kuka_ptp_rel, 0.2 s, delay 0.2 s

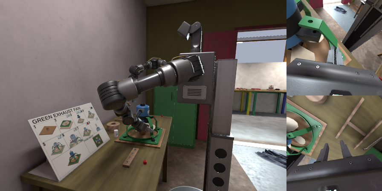R joints 106 22 -118 91 -68 15 -72, 568 -203 222, 0 0 -100, 76 -64 0, 36. L joints 70 37 -110 108 -38 25 -151, 309 91 89, -52 -63 -57, -77 64 0, 3. Torso joints 788. Base. Camera 51 950 459, 34 -93 -14, -94 -34 0

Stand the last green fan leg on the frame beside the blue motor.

L: PTP_REL {A1 -0.36, A2 -0.42, A3 -0.33, A4 -0.94, A5 -0.03, A6 0.35, A7 -0.83}
L: GRIP(0.0)
